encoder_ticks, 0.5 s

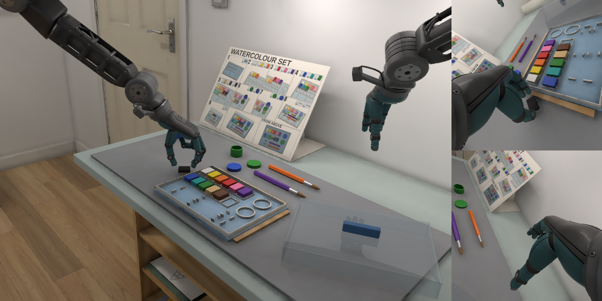R joints 3 84 -66 130 -14 -42 91, 286 -309 179, -1 0 -100, 99 14 -1, 96, tips 15 -12 123, 21 106 124, 4 106 125, -13 107 122. L joints 28 53 -94 102 27 -16 8, 267 146 43, 0 1 -100, -36 93 1, 37, tips 15 -21 124, 24 -73 126, 6 -73 125, -10 -40 66. Torso joints 556. Base. Camera -618 -257 507, 87 28 -41, 32 -95 3
2082,3004,1299,3531,1891,1575,3081,96,15,-12,123,21,106,124,4,106,125,-13,107,122,2371,2650,979,3203,2350,1864,2136,37,15,-21,124,24,-73,126,6,-73,125,-10,-40,66,556,0,0,2048

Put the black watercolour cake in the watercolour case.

2082,3005,1299,3531,1891,1575,3081,96,15,-12,123,21,106,124,4,106,125,-13,107,122,2361,2629,978,3165,2346,1885,2133,37,15,-21,124,24,-73,126,6,-72,125,-10,-41,66,556,0,0,2048
